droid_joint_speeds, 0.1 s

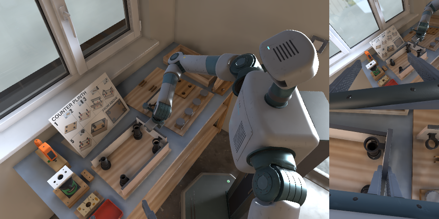R joints 52 44 -83 127 -142 101 118, 490 -241 114, 29 -23 -93, -62 -79 0, 12. L joints 27 58 16 122 -69 81 -31, 506 322 546, 44 -80 -41, -90 -38 -21, 128. Torso joints 834. Base. Camera 383 482 1205, 2 -62 -78, -100 -4 0

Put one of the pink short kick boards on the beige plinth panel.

[-0.06, -0.01, -0.14, -0.12, -0.13, -0.16, 0.03, 1.00, 0.01, 0.00, -0.01, 0.00, 0.00, 0.00, 0.01, 0.00, -0.003, 0.000, 0.000, 0.00]
